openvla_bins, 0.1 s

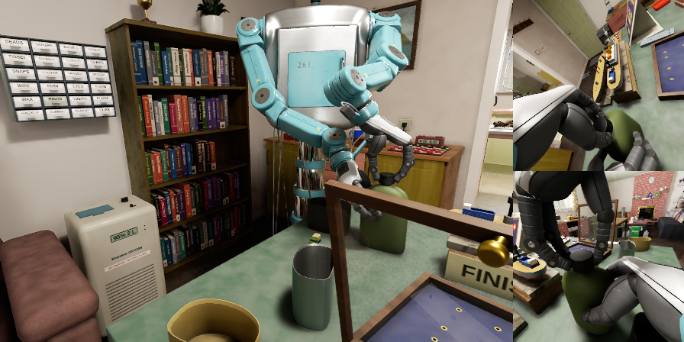R 284 87 648, 60 77 -21, -57 22 -79, 53, tips 15 12 125, 21 80 125, 4 80 125. L 296 10 618, 2 97 25, -98 -2 18, 27, tips 14 -23 124, 21 -64 126, 4 -65 125. Base. Camera 350, -3 -97 -25

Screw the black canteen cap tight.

128 128 128 128 128 128 100 128 128 128 128 128 128 128 128 128 128 128 128 128 130 129 30 128 127 128 128 129 128 128 129 128 128 128 128
